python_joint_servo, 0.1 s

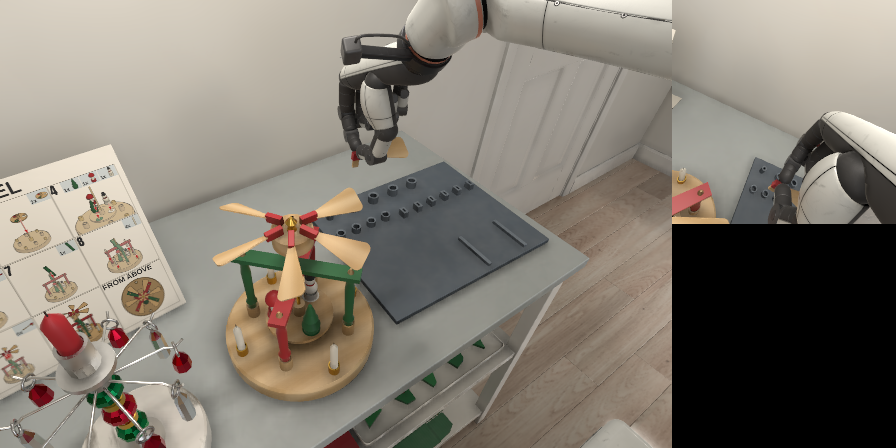R joints -8 -1 95 -25 60 7, 633 79 271, -1 8 -100, 98 -18 -2, 0, tips 25 54 155, 26 77 157, 9 64 89, -15 61 79, -32 59 72. Torso joints 395. Base. Camera 188 417 644, 61 -40 -68, -55 -84 1
arm.servo_j([-0.138, -0.022, 1.654, -0.442, 1.051, 0.121])
arm.gripper.move(0.000)
arm.move_thumb(0.025, 0.054, 0.155)
arm.move_index(0.026, 0.077, 0.157)
arm.move_middle(0.009, 0.064, 0.089)
arm.move_ring(-0.015, 0.061, 0.079)
arm.move_little(-0.032, 0.059, 0.072)
torso.move(0.395)
base.move(0.000, 0.000, 0.000)

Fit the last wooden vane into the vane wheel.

arm.servo_j([-0.127, -0.024, 1.637, -0.302, 1.055, -0.096])
arm.move_thumb(0.026, 0.062, 0.150)
arm.move_index(0.028, 0.068, 0.153)
arm.move_middle(0.009, 0.064, 0.090)
arm.move_ring(-0.015, 0.061, 0.080)
arm.move_little(-0.031, 0.059, 0.073)
